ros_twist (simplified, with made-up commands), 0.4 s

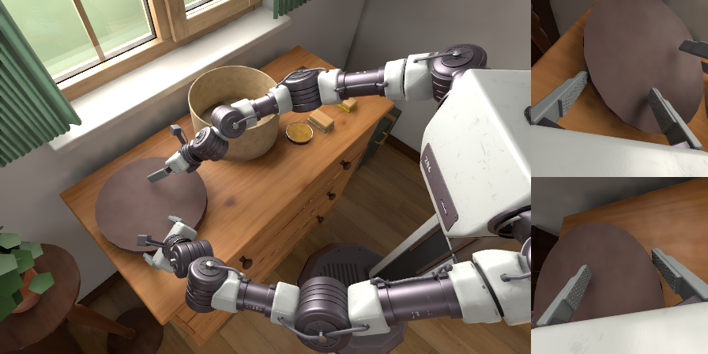R 782 -225 50, 71 -14 -69, -42 -87 -25, 104. L 756 3 45, 52 -48 -70, -49 -85 22, 104. Camera 525 325 847, -6 -54 -84, -100 2 6

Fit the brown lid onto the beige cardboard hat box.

right_twist: {linear: {x: 0.000, y: 0.000, z: 0.060}, angular: {x: 0.00, y: 0.00, z: 0.00}}
right_gripper: {position: 0.104}
left_twist: {linear: {x: -0.002, y: 0.002, z: 0.058}, angular: {x: 0.00, y: 0.00, z: 0.00}}
left_gripper: {position: 0.104}
